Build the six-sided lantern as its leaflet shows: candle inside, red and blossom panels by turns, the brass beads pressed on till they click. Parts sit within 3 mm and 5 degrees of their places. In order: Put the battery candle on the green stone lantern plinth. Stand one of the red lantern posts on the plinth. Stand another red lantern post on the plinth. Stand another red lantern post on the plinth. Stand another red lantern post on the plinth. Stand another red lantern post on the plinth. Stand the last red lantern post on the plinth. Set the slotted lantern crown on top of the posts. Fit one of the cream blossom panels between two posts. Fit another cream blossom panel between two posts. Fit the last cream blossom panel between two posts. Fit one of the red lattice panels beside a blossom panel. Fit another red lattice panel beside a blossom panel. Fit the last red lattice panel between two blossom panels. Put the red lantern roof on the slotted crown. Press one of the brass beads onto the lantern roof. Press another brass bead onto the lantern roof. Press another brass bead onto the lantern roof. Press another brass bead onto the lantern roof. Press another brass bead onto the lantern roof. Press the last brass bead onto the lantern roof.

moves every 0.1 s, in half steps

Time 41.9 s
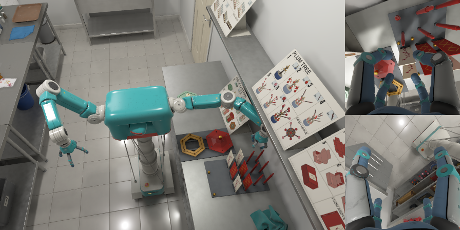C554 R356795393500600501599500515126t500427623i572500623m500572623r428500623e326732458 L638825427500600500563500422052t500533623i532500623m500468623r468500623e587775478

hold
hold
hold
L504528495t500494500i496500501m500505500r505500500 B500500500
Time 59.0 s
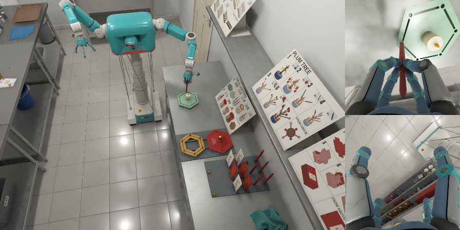C554 R320795625500600501599500517126t500427623i572500623m500572623r428500623e288732689 L532861600498600499564501423008t500510623i511500623m500489623r490500623e538800672

hold
hold
hold
hold
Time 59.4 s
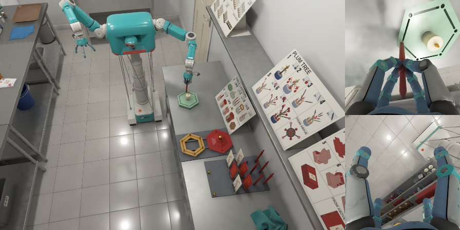C554 R320795625500600501599500517126t500427623i572500623m500572623r428500623e288732689 L532861600498600499564501423008t500510623i511500623m500489623r490500623e538800672

hold
hold
L500500503500498500500t500492496i487500493m500512494r513500493
Lt500499500i499500500m500501500r501500500
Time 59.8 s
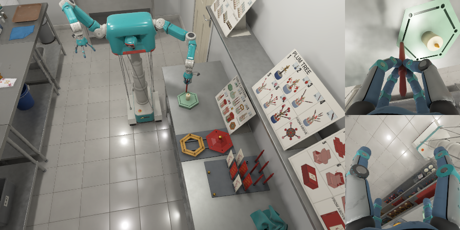C554 R320795625500600501599500517126t500427623i572500623m500572623r428500623e288732689 L532861600498600499565501424008t500510623i511500623m500489623r489500623e538800672

L500500503500496500500t500502500i501500500m500499500r499500500
L500494503t500503500i502500500m500498500r498500500
L501470502t500504499i503500499m500497499r497500499
L501438502500502500500t500507499i508500499m500493499r492500499
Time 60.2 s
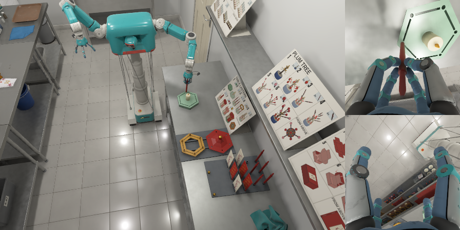C554 R320795625500600501599500517126t500427623i572500623m500572623r428500623e288732689 L532860600498600499566501425013t500513623i513500624m500487623r487500624e538799672

L510420513500506500500t500506500m500493500
L526418528499510498500i505500500m500495500r495500500
L549442548500516500500
L569470563500520500500m500499500
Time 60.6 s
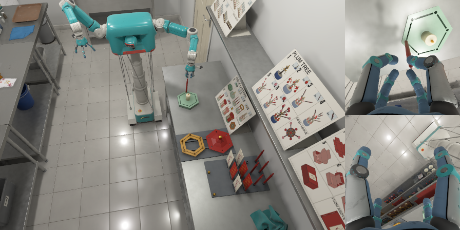C554 R320795625500600501599500517126t500427623i572500623m500572623r428500623e288732689 L538844605498600499560500420025t500519623i519500623m500481623r481500623e542791678

L576482573500522500500
L577482574499522498500
L575482571499520498500
L576484573502520499500
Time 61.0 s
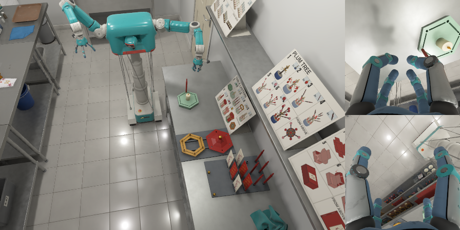C554 R320795625500600501599500517126t500427623i572500623m500572623r428500623e288732689 L553840619498600499548500412026t500520623i519500623m500480623r481500623e548786694

L576484573502522499500
L575482571500522500500
L576482573499522498500
L576484573499522498500
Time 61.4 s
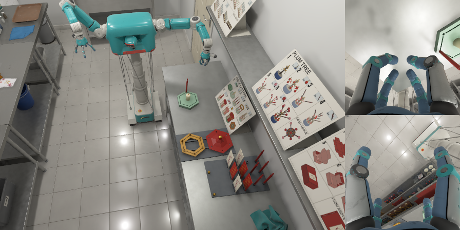C554 R320795625500600501599500517126t500427623i572500623m500572623r428500623e288732689 L570837635498600499533500406026t500520623i519500623m500480623r481500623e550781706

L576484573500522500500
L575482571502520499500
L575482571502520499500
L573484572500522500500
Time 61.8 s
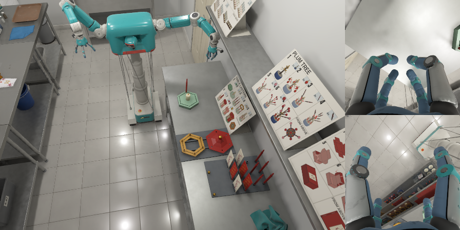C554 R320795625500600501599500517126t500427623i572500623m500572623r428500623e288732689 L588833654499600500515500401026t500520623i519500623m500480623r481500623e549778714

L571484576499522498500
L566482580500522497500
L560480585502522499500
L554480590500522500500
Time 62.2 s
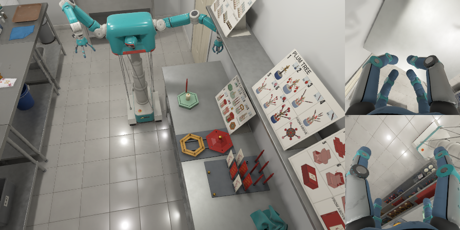C554 R320795625500600501599500517126t500427623i572500623m500572623r428500623e288732689 L601830669500600500501500400026t500520623i519500623m500480623r481500623e549775718

L547482588499522498500
L542482581500520497500
L533486566502514499500
L522490546500510500500
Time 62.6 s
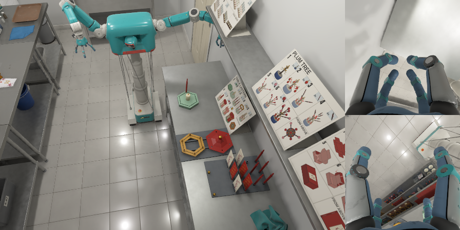C554 R320795625500600501599500517126t500427623i572500623m500572623r428500623e288732689 L612826689500600500485500401026t500520623i519500623m500480623r481500623e548773722

L511494524500506500500
hold
hold
hold
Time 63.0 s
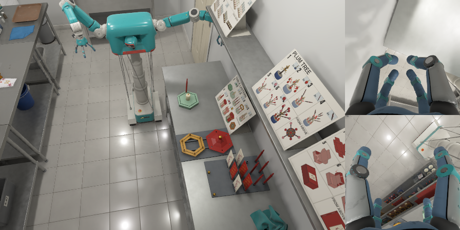C554 R320795625500600501599500517126t500427623i572500623m500572623r428500623e288732689 L614825692500600500482500402026t500520623i519500623m500480623r481500623e548773722

hold
hold
L500498500
L500500500
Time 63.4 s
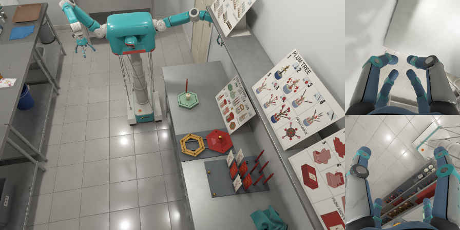C554 R320795625500600501599500517126t500427623i572500623m500572623r428500623e288732689 L614825692500600500482500402026t500520623i519500623m500480623r481500623e548773722

hold
hold
L500498500
hold
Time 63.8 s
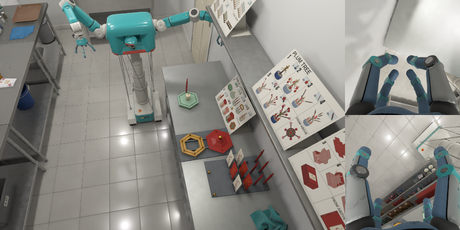C554 R320795625500600501599500517126t500427623i572500623m500572623r428500623e288732689 L614826692500600500482500402026t500520623i519500623m500480623r481500623e548774722

hold
B501500500
B504500500
B508500500
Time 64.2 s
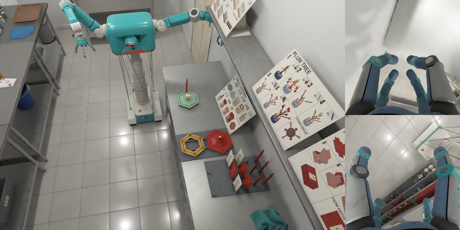C554 R320795624500600501599500517126t500427623i572500623m500572623r428500623e288732688 L614826691500600500482500402026t500520623i519500623m500480623r481500623e548774721

B513500500
B518500500
B522500500
B526500500
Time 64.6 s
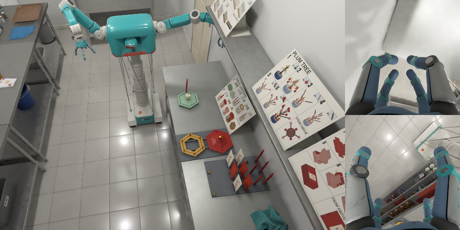C554 R321795617500600501599500517126t500427623i572500623m500572623r428500623e290732680 L615826683500600500482500402026t500520623i519500623m500480623r481500623e549774714

B531500500
B535500500
B539500500
B542500500
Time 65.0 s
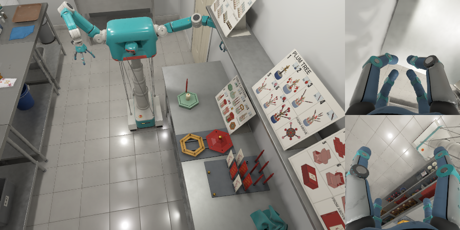C554 R324795602500600501599500517126t500427623i572500623m500572623r428500623e292732665 L618826668500600500482500402026t500520623i519500623m500480623r481500623e552774699

B547500500
B550500500
B553500500
B556500500
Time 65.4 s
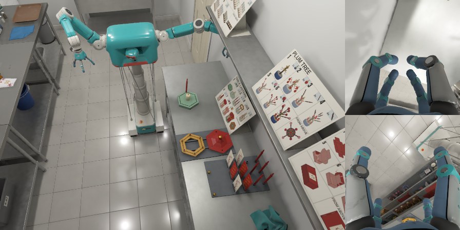C554 R327795580500600501599500517126t500427623i572500623m500572623r428500623e296732644 L621826647500600500482500402026t500520623i519500623m500480623r481500623e555774677

B560500500
B562500500
B564500499
B567500499
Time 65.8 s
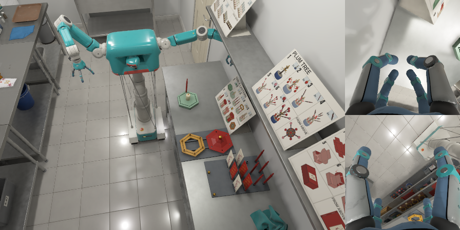C554 R332795553500600501599500517126t500427623i572500623m500572623r428500623e300732617 L626826620500600500482500402026t500520623i519500623m500480623r481500623e560774650

B568500499
B569500499
B572500499
B572500499
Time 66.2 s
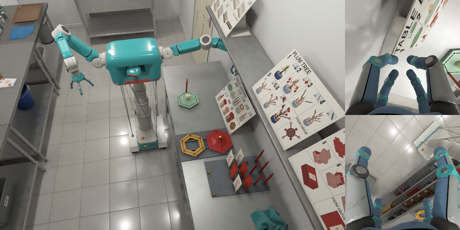C554 R337795522500600501599500517126t500427623i572500623m500572623r428500623e306732586 L631826589500600500482500402026t500520623i519500623m500480623r481500623e565774619

B574500499
B574500499
B573500499
B574499499
